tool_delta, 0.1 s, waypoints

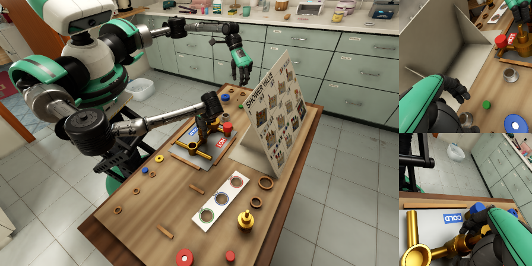R -31 530 561, 0 100 -1, -25 1 97, 36, tips 15 21 124, 24 71 126, 6 72 125, -10 40 66, -21 39 59. L 144 460 817, 0 100 0, -42 0 91, 47, tips 15 -15 124, 23 -77 125, 6 -78 125, -10 -40 66, -21 -39 59. Base. Camera 604, -6 69 72, 100 8 0

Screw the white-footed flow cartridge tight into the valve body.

R501500500500500532496t500499500i500498500m500494500r500500500l500500499 L501500500500500500501t500500500i500500500m500500500r500500500l500500500 B500500500
